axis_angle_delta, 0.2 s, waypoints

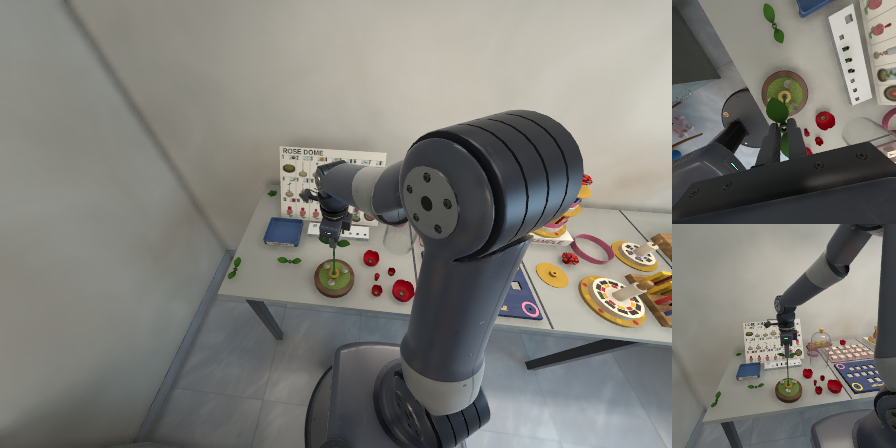R 402 205 234, -1 1 -100, 99 -15 -1, 13. Base. Head 6 50. Camera 17 162 779, 63 6 -77, 10 -100 0

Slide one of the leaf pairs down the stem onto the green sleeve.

position: 0.0 0.0 -0.8; gripper: 1.1
base: 0.0 0.0 0.0
